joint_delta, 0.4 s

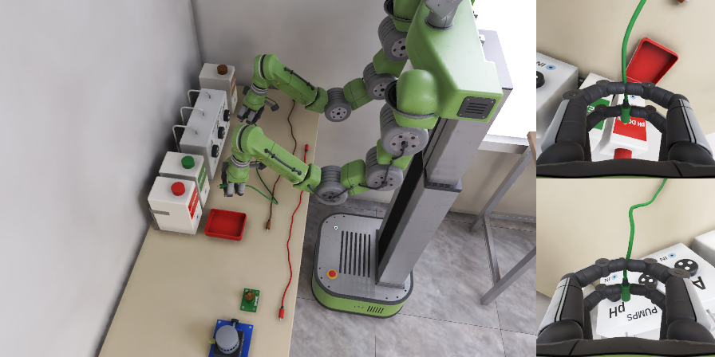R joints -11 9 30 92 65 -155 7, 555 -103 159, 27 5 -96, 32 94 14, 0, tips 21 -5 130, 18 8 132, -18 11 130, -18 -12 130. L joints 2 4 36 91 115 153 45, 554 214 158, 28 1 -96, -36 93 -9, 0, tips 18 4 129, 18 -5 130, -18 -11 129, -18 12 129. Torso joints 714. Base. Camera 292 981 1242, 11 -60 -79, -99 -17 -1

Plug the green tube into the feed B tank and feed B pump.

R480621346417391639266500t497527472i500459453m500461461r500539461 L461605382400604374488500t500477477i500536461m500538464r500462465 B500500500
